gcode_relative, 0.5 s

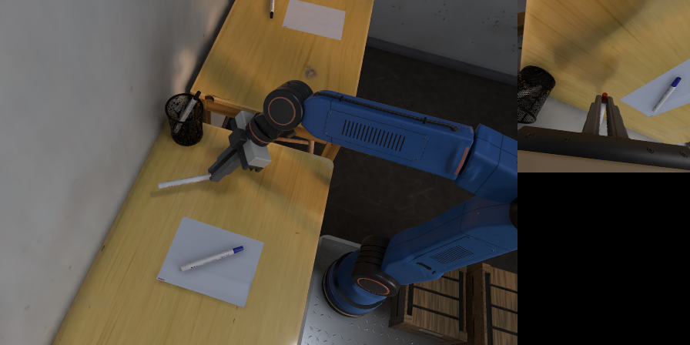R 794 -65 84, 48 28 -83, -50 87 1, 12. Camera 648 364 891, 5 -50 -86, -96 -27 10

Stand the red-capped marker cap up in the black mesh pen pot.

G91 G1 X12.1 Y-10.2 Z45.0 A-21.9 B-7.5 C21.6 S0.5
